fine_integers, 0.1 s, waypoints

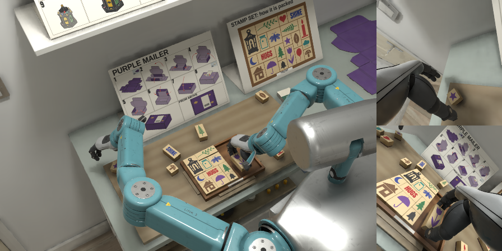R 431 -15 87, 0 0 -100, 100 -6 0, 59, tips 15 9 124, 21 82 125, 4 83 125. L 702 320 94, 0 0 -100, -78 -63 0, 87, tips 15 4 124, 21 -98 125, 4 -98 125. Base. Camera -128 547 1182, 55 -36 -76, -60 -80 -5
43135,-1526,8743,-22838,-21502,-32,5883,1496,863,12423,2140,8220,12507,400,8273,12520,70214,32008,9387,-28326,13543,66,8745,1471,435,12449,2108,-9790,12547,391,-9830,12534,0,0,0

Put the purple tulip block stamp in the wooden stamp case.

42931,-1195,8413,-23447,-20957,-36,4524,1570,1960,12356,2121,7554,12454,401,7874,12461,70181,31985,9396,-28324,13548,60,8613,1481,425,12451,2104,-9776,12550,390,-9807,12534,2,68,0
